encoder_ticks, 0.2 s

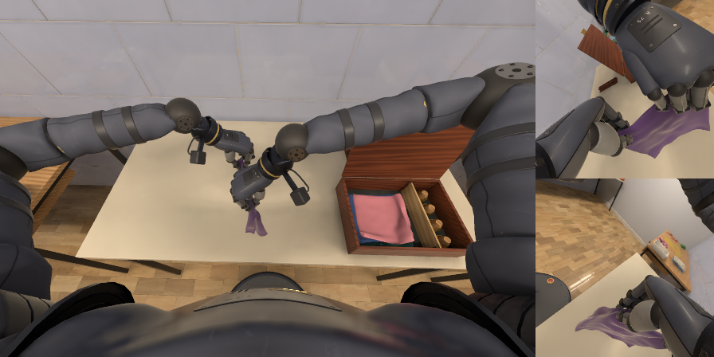R joints 95 25 -109 119 95 -37 -16, 334 46 242, 0 -1 -100, -24 97 -1, 0, tips 15 40 125, 22 52 126, 3 50 125, -13 47 122, -27 49 109. L joints 81 47 -92 112 89 -49 -14, 461 77 242, 0 1 -100, -24 97 1, 0, tips 13 -38 124, 20 -51 126, 3 -52 126, -13 -47 122, -27 -49 109. Torso joints 809. Base. Head 0 57. Camera 120 0 707, 54 0 -84, 0 -100 0
3130,2332,807,3408,3133,1624,1870,0,15,40,125,22,52,126,3,50,125,-13,47,122,-27,49,109,2966,2584,1007,3324,3066,1491,1886,0,13,-38,124,20,-51,126,3,-52,126,-13,-47,122,-27,-49,109,809,0,0,2048,2047,2699

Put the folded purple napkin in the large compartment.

3129,2336,807,3410,3134,1624,1868,0,18,70,111,19,34,118,4,42,121,-13,47,122,-27,49,109,2967,2581,1007,3323,3064,1490,1889,0,19,-67,111,19,-33,118,5,-44,121,-13,-47,122,-27,-49,109,809,0,0,2025,2048,2699
